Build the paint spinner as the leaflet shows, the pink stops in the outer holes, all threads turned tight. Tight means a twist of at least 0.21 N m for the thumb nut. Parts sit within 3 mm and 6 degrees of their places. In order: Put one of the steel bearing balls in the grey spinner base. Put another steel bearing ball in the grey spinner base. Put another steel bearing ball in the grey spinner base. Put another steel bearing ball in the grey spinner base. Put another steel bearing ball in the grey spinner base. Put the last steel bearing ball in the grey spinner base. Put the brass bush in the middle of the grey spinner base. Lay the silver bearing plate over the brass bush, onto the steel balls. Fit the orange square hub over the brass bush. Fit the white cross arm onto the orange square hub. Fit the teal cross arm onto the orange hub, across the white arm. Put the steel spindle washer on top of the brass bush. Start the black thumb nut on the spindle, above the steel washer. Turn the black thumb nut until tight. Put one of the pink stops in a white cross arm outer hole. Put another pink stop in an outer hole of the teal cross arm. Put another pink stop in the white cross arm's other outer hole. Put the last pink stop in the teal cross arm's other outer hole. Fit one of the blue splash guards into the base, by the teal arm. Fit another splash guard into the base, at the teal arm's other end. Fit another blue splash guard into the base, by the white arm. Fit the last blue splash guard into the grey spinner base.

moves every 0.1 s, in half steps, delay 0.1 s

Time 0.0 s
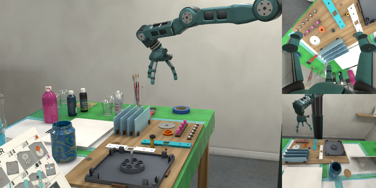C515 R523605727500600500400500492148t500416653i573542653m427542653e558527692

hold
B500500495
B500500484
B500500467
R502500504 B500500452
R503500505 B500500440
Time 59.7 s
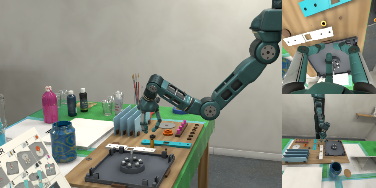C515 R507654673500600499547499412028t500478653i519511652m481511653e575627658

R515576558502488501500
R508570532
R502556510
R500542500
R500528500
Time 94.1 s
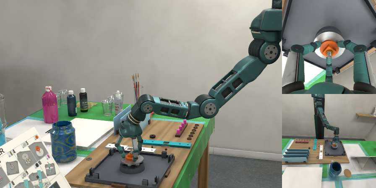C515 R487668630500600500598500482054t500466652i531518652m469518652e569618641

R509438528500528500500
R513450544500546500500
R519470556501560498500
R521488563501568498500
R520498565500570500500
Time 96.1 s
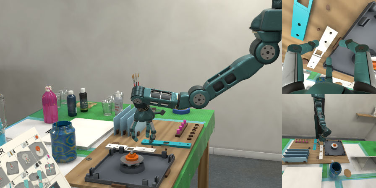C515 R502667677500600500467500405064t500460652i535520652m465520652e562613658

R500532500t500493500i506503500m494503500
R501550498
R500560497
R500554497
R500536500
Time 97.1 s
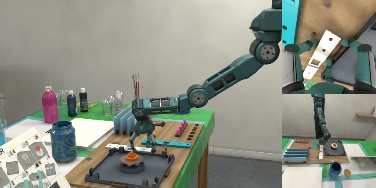C515 R502681677500600500468500405077t500453652i540523652m460523652e561611658

hold
Rt500505500i496498500m504498500
Rt500505500i496498500m504498500
Ri496498500m504498500
Rt500499500i496498500m504498500
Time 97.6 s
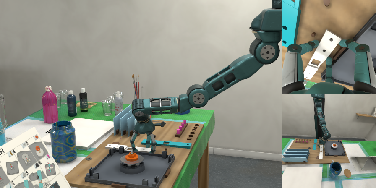C515 R502681677500600500468500405064t500460652i535520652m465520652e561611658

Ri496498500m504498500
Rm504498500
Ri496498500m504498500
Ri496498500m504498500
Rm499500500
Ri496498500
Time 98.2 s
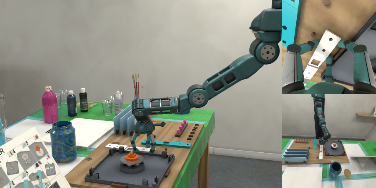C515 R502681677500600500468500405058t500458652i530517652m470517652e562611658

Rt500504499i496498499m505497499
Rt500513497i486492495m516491495
Rt500521494i477487489m525485489
Rt500524493i476486488m524486488
Rt500525492i482489491m519488490
Rt500525492i486491493m515490492
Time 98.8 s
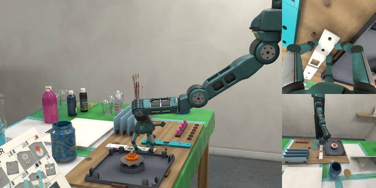C515 R502681677500600500468500405046t500458652i522513650m477513650e561611658

Ri488491494m513490493
Ri489491494m513490493
R499496502i489490494m513489493
R499480502i490489494m512488493
R500458500500498500500i490489494m512488493
R501440493500490500500i491488494m511487493
R498434486500478500500i491488495m510487494
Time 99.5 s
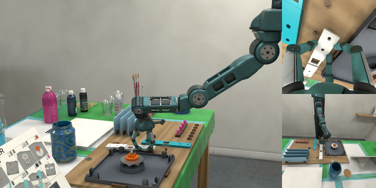C515 R502679677500600500468500405043t500457652i520511649m480512650e562612658

R496442479500470500500i492487495m508487494
R496454476500466500500i493487495m507487494
R496466476500464500500i494487495m506487494
R495470478502462501500i494486495m506487495
R495474478502462501500i495486495m505487495
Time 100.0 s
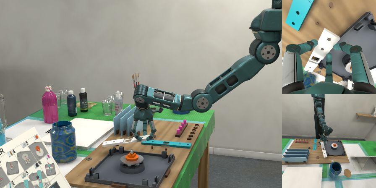C515 R501663672500600500494500400041t500456652i519511649m481511649e565616655

R496476476499464502500i496486496m504487495
R496478476499464502500i496486496m504486495
R496480476499464502500i497485496m503486496
R495482478502464501500i497485496m503486496
R495484478500464503500i498485496m502486496
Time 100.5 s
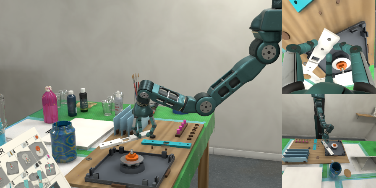C515 R500657665500600500529500404041t500457652i519511649m481511649e568620652

R496484476499464502500i498485496m502485496
R496486476499464502500t500527491i498485496m501485495
R495488478500464500500t500526493i484491492m516491491
R496490479500464500500
R496490476499462502500
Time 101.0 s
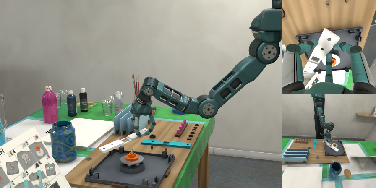C515 R499654659499600500559500419041t500457652i519511649m481511649e570622650

R496492476499462502500
R495494478499464502500t500527492i487492493m512493493
R498498478499464502500t500523493i484491490
R499504476500462500500t500521494i482490489m499500501
R499508476498462499500
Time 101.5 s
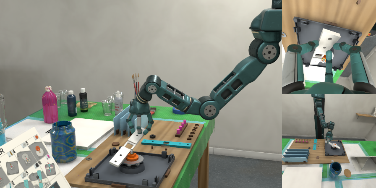C515 R497651653498600499582501443029t500460652i519511650m495503642e572623650

R500516477498466499500
R502526478498470499500
R504538485500480497500t500527492i485491490
R506546492
R508534493499494494500
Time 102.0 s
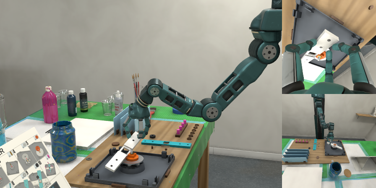C515 R496656649497600499594503466032t500453653i516509649m494503643e574626650

hold
R504504495t500520495i489494495m507496498
Ri491495497m510494496
Rt500489508i511506510m490506509
Rt500491508i509505509m492504508
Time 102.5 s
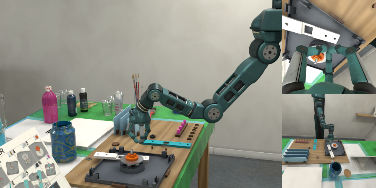C515 R497660648499600499595501468001t500487645i506503644m494503645e575626650

Rt500495506i506504507m494503506
Rt500505501i500500502m501500502
Rt500507500i496498500m504498500
Rt500506500i495497500m504498500
R500500500t500505500m504498500
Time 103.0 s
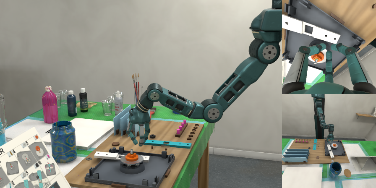C515 R497660648499600499595500468016t500481652i513507653m488507652e575626650

Rt500505500i495497500m504498500
Rt500505500i495497500m504497500
Rt500505500i495497500m505497500
R500498500t500499500i503502500m497502500
R500484500t500492500i508505499m492505499
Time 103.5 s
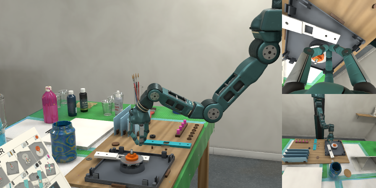C515 R497660648499600499595500468002t500489653i507504653m493504653e575626650

R500470500t500487500i513508499m487508499
R503476490504496495500t500483500i516509500m484509500
R508492478509492492500t500482500i517510500m483510500
R515504466516488487500t500482500i517510500m483510500
R519508457519484482500m488507500
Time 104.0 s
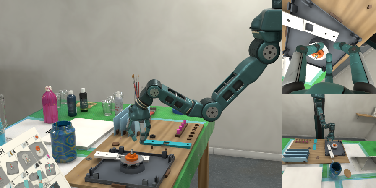C515 R497656646502600502596499471037t500472653i523513653m477513653e573624648

R523506452522482479500i507504500
R523504452523482480500
R525502453522482482500
R526498454522482482500
R528496456522482482500
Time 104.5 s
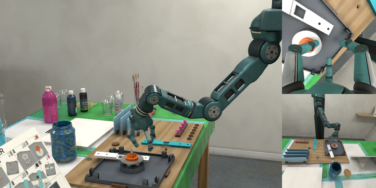C515 R504657634517596523598486485064t500460653i535520653m465520653e571620637

R528494459521482484500
R525496466518486487500
R517500475515490491500
R508516486507494495500
R504530495
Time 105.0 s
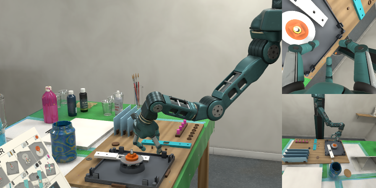C515 R510656626524588541597476495064t500460653i535520653m465520653e572616627

R502526501
R500510500500500500500
hold
hold
B500500501
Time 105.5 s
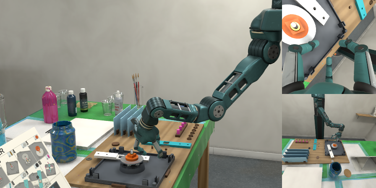C515 R511660625525587544597474496064t500460653i535520653m465520653e572617627

B500500508
B500500522
B500500539
B500500554
R501500496 B500500564
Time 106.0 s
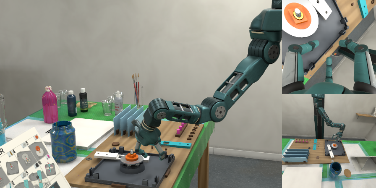C515 R512660619523587544597474500064t500460653i535520653m465520653e574617622

R501500496500498500500 B500500569
R501500499 B500500570
B500500567
B500500559
B500500547
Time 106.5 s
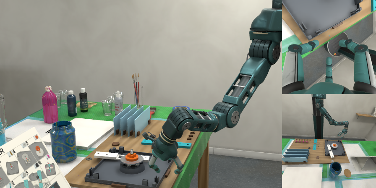C515 R525660583510587549593474526064t500460653i535520653m465520653e583617604

B500500532
R497500504 B500500515
R496500505500502500500 B505500502
R497500504 B515500495
B527500492
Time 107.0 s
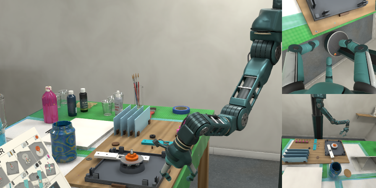C515 R532660571505587550590474535064t500460653i535520653m465520653e587617598

B539500490
B549499488
B557499487
B562499487
B565499487
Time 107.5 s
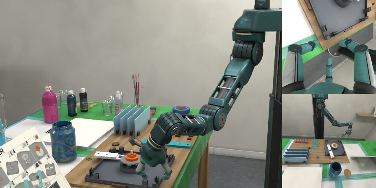C515 R511660574507586550591474532064t500460653i535520653m465520653e563617599

B567499486
B565499487
B560499487
B553499488
B544500491
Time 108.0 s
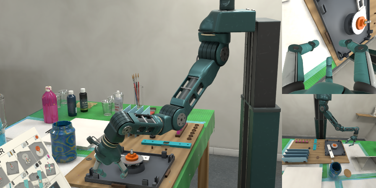C515 R472661581510587549593474527064t500460653i535520653m465520653e527617603

B534500494
B521500495
B509500497
hold
hold
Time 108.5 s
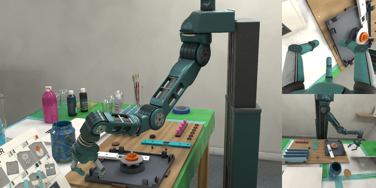C515 R451661585511586549593474524064t500460653i535520653m465520653e510617605

R503496501 B500500500
R498492501e500490500
R496482501e500478500
R497470499e500466500
R503458501e500460500
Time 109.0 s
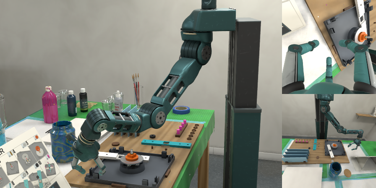C515 R452659585511586549593474524064t500460653i535520653m465520653e510615605

R503448501e500454500
R500442500e499452498
R497450499e499454498
R500458500e500458500
R501460502e500458500
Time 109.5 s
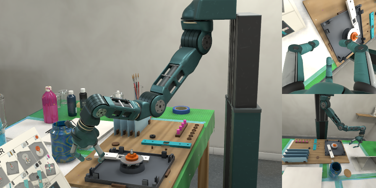C515 R452646585511587549594474524064t500460653i535520653m465520653e510603605

R500456500e500456500
R500456500e500456500
R500456500e500458500
R500460500e500460500
R500460500e500460500
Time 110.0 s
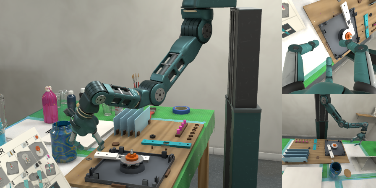C515 R452634585511587549594474524064t500460653i535520653m465520653e510592605

R500462500e500460500
R500460500e500460500
R501460502e500460500
R501458502e500458500
R500458500e500456500
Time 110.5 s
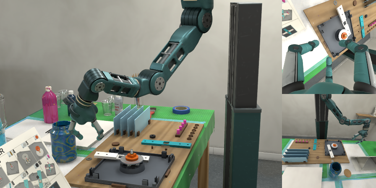C515 R452623585511587549594474524064t500460653i535520653m465520653e510581605

R500458500e500456500
R500458500e500456500
R500464500e501458502
R500476500e501466502
R500488500e500482500
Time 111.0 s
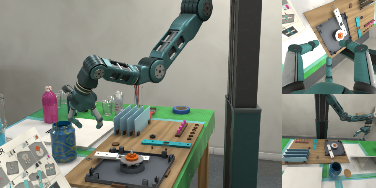C515 R452613585511587549594474524064t500460653i535520653m465520653e510569605

hold
R500498500
hold
hold
hold
B496500500
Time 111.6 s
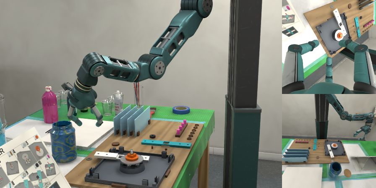C515 R452611585511587549593474524064t500460653i535520653m465520653e510567605

B486500500
B475500500
B472500500
B482500500
hold
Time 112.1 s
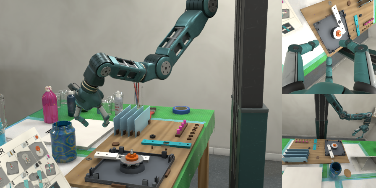C515 R460611585511586549593474524064t500460653i535520653m465520653e518567605

hold
hold
hold
hold
hold
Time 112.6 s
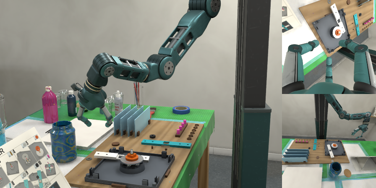C515 R460611585511586549593474524064t500460653i535520653m465520653e520567605

hold
hold
hold
hold
R502510499493512500500t500497500i503502500m497502500
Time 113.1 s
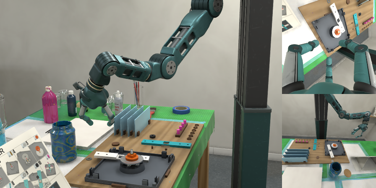C515 R462611584511587549593474524064t500460653i535520653m465520653e520567605

R508520497483526500500t500493500i506503500m494503500
R508532497471542500500
R502542496466554499500
R496542493463560499500
R493538490463562499500
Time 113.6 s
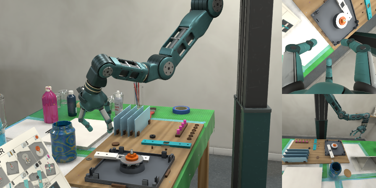C515 R463617583522594527597477502076t500453653i540523653m460523653e518569609

R490534490464564500500
R488528489466564499500
R483522490467564498500
R478520493467566498500
R472516497469566497500
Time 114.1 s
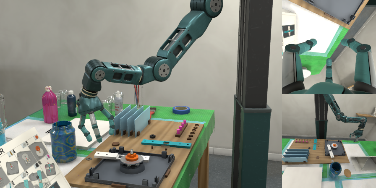C515 R460626579526595481584468456077t500453653i540523653m460523653e516572617

R467514501469566494500
R463510506469568494500
R461508510472568495500
R458506516474568494500
R457506522474568494500
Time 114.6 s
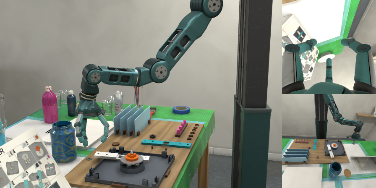C515 R451629578506583445544448426077t500453653i540523653m460523653e515575625

R457506529476568492500
R456506535474568491500
R456508542476568490500
R458508548478568489500
R462510555478568489500
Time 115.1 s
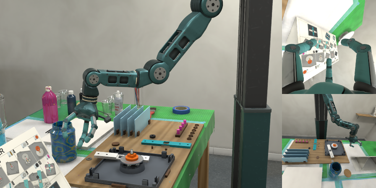C515 R438631586472570434492430429077t500453653i540523653m460523653e515578632

R465512560477568487500
R469514565478568486500
R471514568480568485500
R479518572480570485500
R484520573480568482500
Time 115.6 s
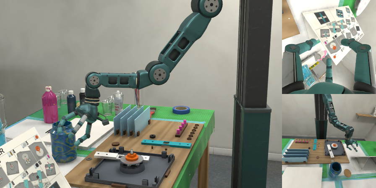C515 R429633601445563446451423460077t500453653i540523653m460523653e517580639

R491522576480568482500
R495524578480568482500
R504528577479568480500
R509528578480566477500
R517530575480566477500
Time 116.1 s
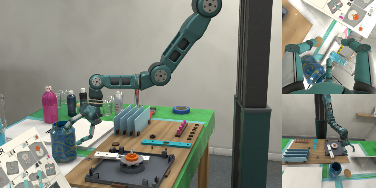C515 R425639622429566475430430514077t500453653i540523653m460523653e519583646

R525532572480566477500
R532532568480566475500
R535530563479566473500
R542532558479564473500
R548532552479564473500
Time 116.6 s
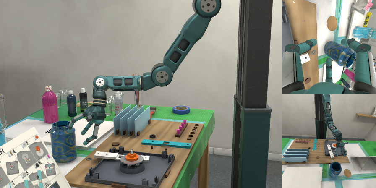C515 R433649644441581505445456571077t500453653i540523653m460523653e522585651

R551530547478564471500
R554528541477564470500
R557528534477562470500
R557524527477560470500
R558520518476558468500
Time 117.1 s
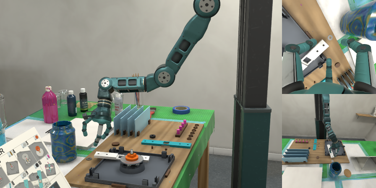C515 R448657656471595512488484598077t500453653i540523653m460523653e526587656

R557518512477556470500
R545512506482544474500
R531506503488532482500
R516502502493516490500
hold
